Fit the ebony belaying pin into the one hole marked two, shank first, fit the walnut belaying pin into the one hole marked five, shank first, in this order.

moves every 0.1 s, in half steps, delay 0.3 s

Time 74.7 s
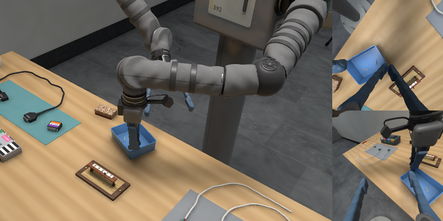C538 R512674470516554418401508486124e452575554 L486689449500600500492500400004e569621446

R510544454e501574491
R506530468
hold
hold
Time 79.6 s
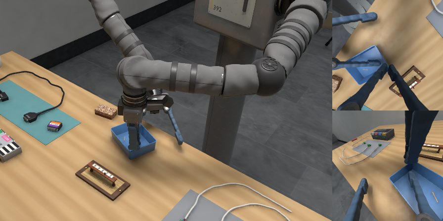C538 R504696458514552416401508488124e447610558 L486689449500600500492500400004e569621446

hold
R504504501
hold
R504504501
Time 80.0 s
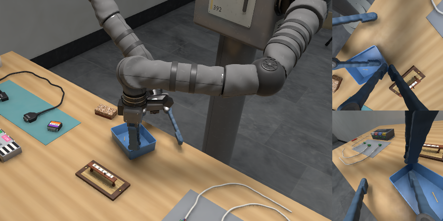C538 R504696458514552416401508489124e447610558 L486689449500600500492500400004e569621446

R504504501
hold
hold
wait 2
R503502501
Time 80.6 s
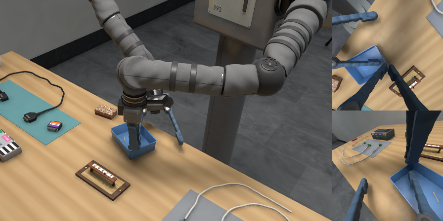C538 R505696458514552416401507488124e448610557 L486689449500600500492500400004e569621446

hold
hold
R503504501
hold
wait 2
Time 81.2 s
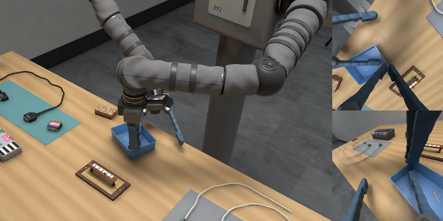C538 R505696458514552416401508488124e448610557 L486689449500600500492500400004e569621446

hold
hold
R503502501
hold
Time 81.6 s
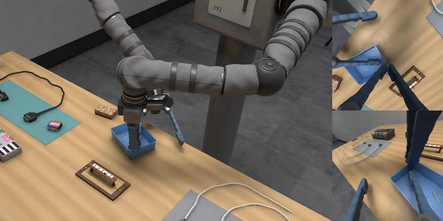C538 R505696458514552416401508488124e448610557 L486689449500600500492500400004e569621446

hold
hold
R503504501
hold
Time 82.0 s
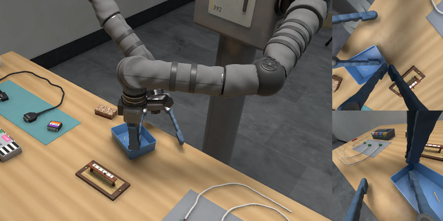C538 R505696458514552416401508488124e448610557 L486689449500600500492500400004e569621446

hold
hold
hold
hold
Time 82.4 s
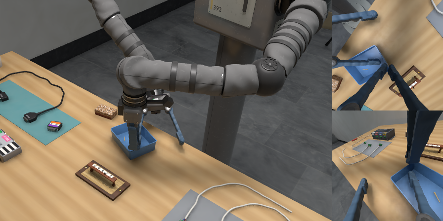C538 R505696458514552416401508488124e448610557 L486689449500600500492500400004e569621446

hold
L494502513
L488504527
L480506547498498501500
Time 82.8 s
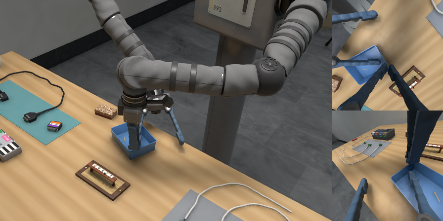C538 R505696458514552416401508488124e448610557 L486689449500600500492500400004e569621446

L478508552
L480516547
L486528532500498500500
L493536515
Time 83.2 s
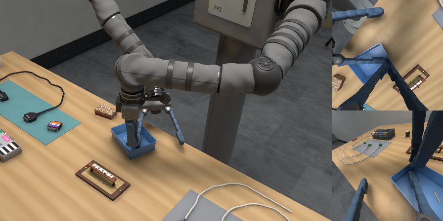C538 R505696458514552416401508488124e448610557 L483689454500600499493499400004e567621448

L496538506
L498536501
L500530500
L499518498
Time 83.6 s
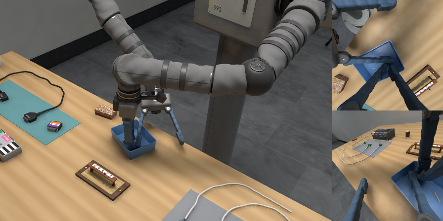C538 R505696458514552416401508488124e448610557 L481694459500600499494499400004e564624451

hold
hold
hold
hold
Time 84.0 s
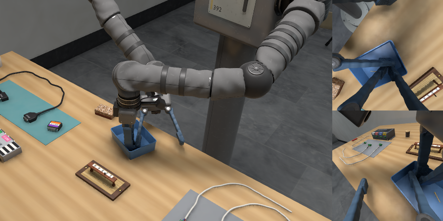C538 R505696458514552416401508488124e448610557 L481699459500600499494499400004e564627452

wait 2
L501502502
L501504502
L501506502
L500506500
hold
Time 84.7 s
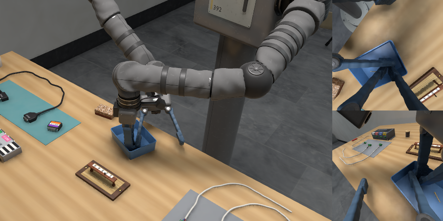C538 R505696458514552416401508488124e448610557 L481699460500600499494499400004e564627452

hold
hold
hold
hold
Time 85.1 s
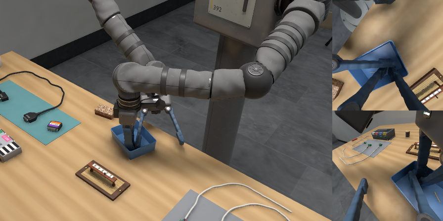C538 R505696458514552416401508488124e448610557 L481700460500600499494499400004e564627452

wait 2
L500502500
L500504500
L500506500
L500506500
hold
L500504500
L500504500499500498495
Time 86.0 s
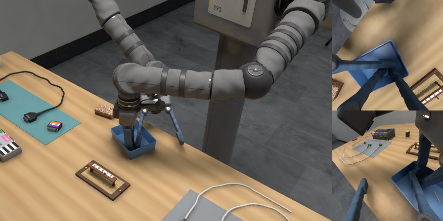C538 R505696458514552416401508488124e448610557 L481700460500600499494499400004e564628453

hold
hold
hold
hold
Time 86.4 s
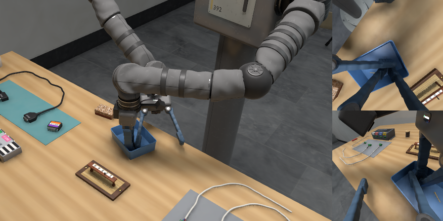C538 R505696458514552416401508488124e448610557 L481701460500600499494499400003e564628453

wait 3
L499500498500500500510
L500496500500500500503
L500490500
L500488500
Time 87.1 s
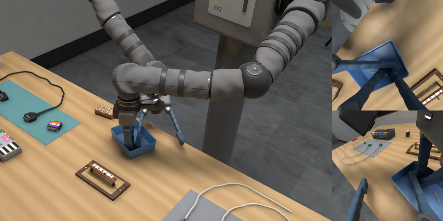C538 R505696458514552416401508488124e448610557 L481701460501600499494499400000e563628453

L499488498
L500492500
hold
hold
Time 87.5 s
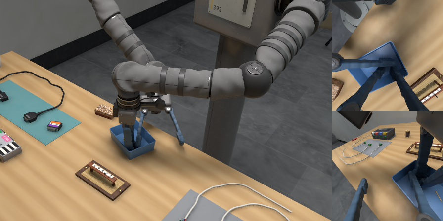C538 R505696458514552416401508488124e448610557 L481699460500600499494499400009e563627453

hold
hold
hold
R500498500 L500490500
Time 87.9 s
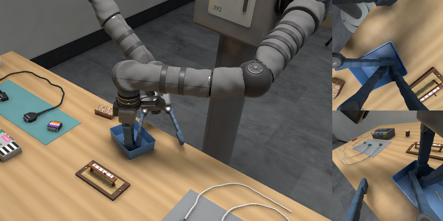C538 R505696458514552416401508488124e448610557 L481698460500600499494499400008e563626452

R500492500 L500480500
R500484500 L500468500
R502474499 L501464497
R506462500 L503462490
R516454499 L508466480
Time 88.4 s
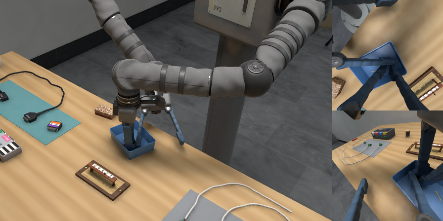C538 R505696458514552416401508488124e448610557 L481697460500600499494499400008e563625452

R535458497502500499500 L513476464503502501500
R549470496 L517488452
R541484497 L519496449
L515498459
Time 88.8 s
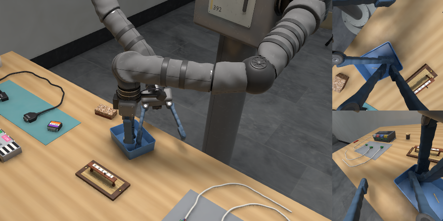C538 R506691458514552416401509489124e447605557 L481691459500600499494499400008e564621450

L509498476
hold
hold
hold
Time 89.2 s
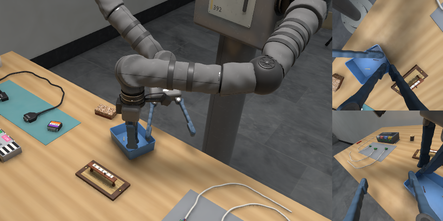C538 R513686458514553416401509489124e450602553 L484689450500600500493500400008e568620447

hold
R498502494500508500500 L496500501500510500503
R495500487501518502500 L491500505500522500503
R494500481503530501500 L486500509500534500503
R492500477503538503500 L483500512500540500503
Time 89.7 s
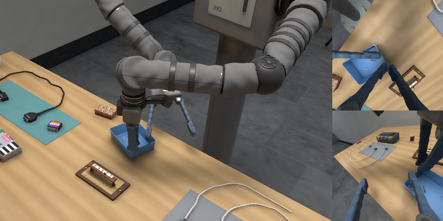C538 R513686458514553416401509489124e450602553 L485689449500600500493500400008e568620447

R490500476503544503500 L481500513500544500497
R490500476503546503500 L479498513500546500500
R490500476503546503500 L479498513500548500500
R488500477503544503500e550534453 L479498513500548500500
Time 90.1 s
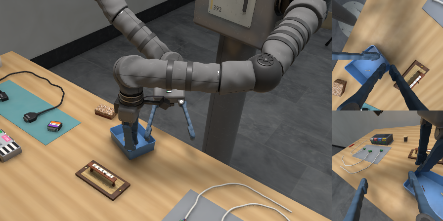C538 R512686455501554416400508504124e453605548 L483689450500600500476500403011e566618448

R482502479503544503500e549532458 L482500517500546500500
R476504481503544503500 L484500516500546500500
R473506482503544503500 L485500518500546500500e487500511
R470506481503544501500 L487500517500546500500
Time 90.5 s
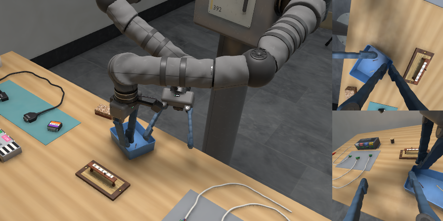C538 R510686450478556420405506531124e461611540 L479688452500600500449500414005e562616450

R468506481504544501500 L487500519500546500500
R467506484504546501500 L487498519500546500500
R466506486504544501500 L487498519500546500500
R462506488504544501500 L491500518500546500500
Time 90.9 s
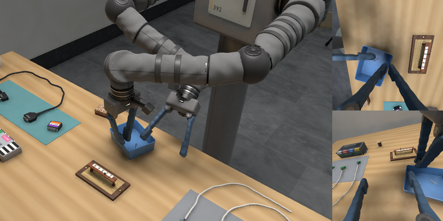C538 R505687447457557430417504555124e469617534 L476689456500600500427500432005e559615452

R456508490504544501500 L494500515500546500500
R455510492504544501500 L496500514500548500500
R456510494504544501500 L498498513501546502500
R459512493503542501500 L500500513500546500500
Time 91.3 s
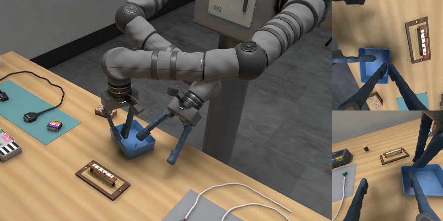C538 R499688444440559446435503576124e477622529 L474688459500600500410500456005e557614453

R468518494502534499500 L501500510500546500500
R478526497502522499500 L499500511500546500500
R489528499 L499500511500540500500
R496524499 L499500509500532500500
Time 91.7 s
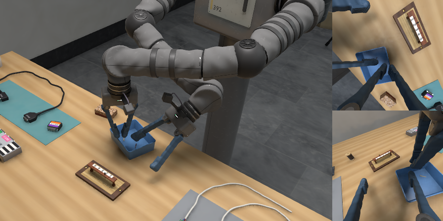C538 R491690443427560466458500591124e486626525 L474688461500600500401500483005e557612453

R499514498 L500500506500520500500
hold
hold
hold
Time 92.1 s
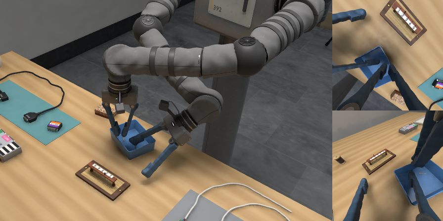C538 R488695442425560474467499594124e491629524 L474688463500600500400500509005e556611454

hold
L500500500502500499504
hold
hold
hold
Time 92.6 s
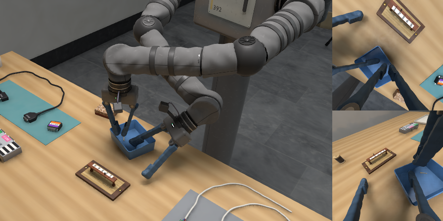C538 R488695442425560474467499594124e491629524 L474688463500600500401500513005e556610453

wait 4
L500500500498500501503
L500498500498500501503
L500498500500500500503
L499500498500500500503
